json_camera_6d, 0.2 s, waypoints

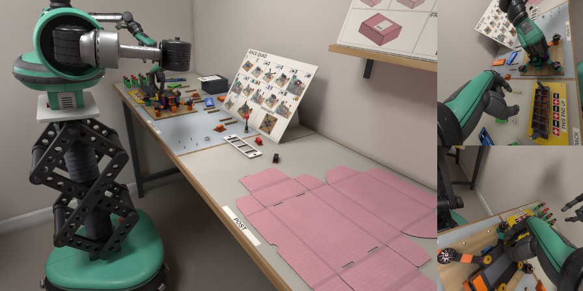R -279 -260 1351, 1 88 47, -86 -22 45, 7, tips 14 35 124, 23 57 125, 6 57 124, -9 40 59, -21 40 54. L -359 -438 1490, 1 88 47, -92 -17 35, 21, tips 15 -22 125, 16 -72 125, 6 -44 75, -10 -40 66, -21 -39 60. Base. Camera 494, -1 -88 -47
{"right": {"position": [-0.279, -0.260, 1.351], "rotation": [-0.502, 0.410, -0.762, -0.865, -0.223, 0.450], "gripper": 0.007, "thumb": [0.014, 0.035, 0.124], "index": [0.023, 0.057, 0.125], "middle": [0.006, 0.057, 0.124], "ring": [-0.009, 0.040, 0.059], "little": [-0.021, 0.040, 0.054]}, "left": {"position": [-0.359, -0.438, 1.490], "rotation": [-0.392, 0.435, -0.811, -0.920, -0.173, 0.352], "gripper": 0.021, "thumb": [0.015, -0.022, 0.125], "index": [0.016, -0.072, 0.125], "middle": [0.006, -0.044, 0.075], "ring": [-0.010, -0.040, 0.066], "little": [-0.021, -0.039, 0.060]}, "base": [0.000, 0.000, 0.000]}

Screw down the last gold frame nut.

{"right": {"position": [-0.278, -0.260, 1.351], "rotation": [-0.809, 0.287, -0.512, -0.587, -0.373, 0.718], "gripper": 0.000, "thumb": [0.016, 0.043, 0.121], "index": [0.022, 0.051, 0.123], "middle": [0.006, 0.054, 0.123], "ring": [-0.009, 0.041, 0.058], "little": [-0.021, 0.040, 0.053]}, "left": {"position": [-0.359, -0.438, 1.490], "rotation": [-0.392, 0.435, -0.810, -0.920, -0.173, 0.352], "gripper": 0.021, "thumb": [0.016, -0.022, 0.125], "index": [0.015, -0.071, 0.125], "middle": [0.005, -0.044, 0.075], "ring": [-0.010, -0.040, 0.067], "little": [-0.021, -0.039, 0.060]}, "base": [0.000, 0.000, 0.000]}
